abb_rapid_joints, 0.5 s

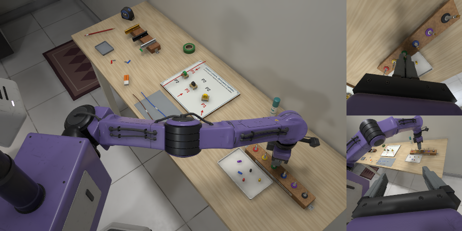R joints 131 73 68 131 131 45 -37, 401 -70 354, 18 88 -45, 95 -27 -17, 94. L joints 104 -11 -47 54 75 -81 165, 642 348 77, 0 0 -100, -15 -99 0, 7. Torso joints 726. Camera 448 -180 1014, -16 58 -80, 98 16 -8
T_ROB_R: MoveAbsJ [130.9,73.3,67.9,131.5,130.6,44.7,-37.2], vmax, fine, tool0;
T_ROB_R: g_MoveTo 94.0;
T_ROB_L: MoveAbsJ [104.2,-11.2,-46.5,54.0,75.5,-80.9,164.6], vmax, fine, tool0;
T_ROB_L: g_MoveTo 7.1;
Set_torso [725.7];

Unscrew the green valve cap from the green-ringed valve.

T_ROB_R: MoveAbsJ [130.9,73.3,67.9,131.5,130.5,44.7,-37.3], vmax, fine, tool0;
T_ROB_L: MoveAbsJ [105.3,-10.0,-43.4,53.8,71.5,-79.4,118.6], vmax, fine, tool0;
T_ROB_L: g_MoveTo 17.1;
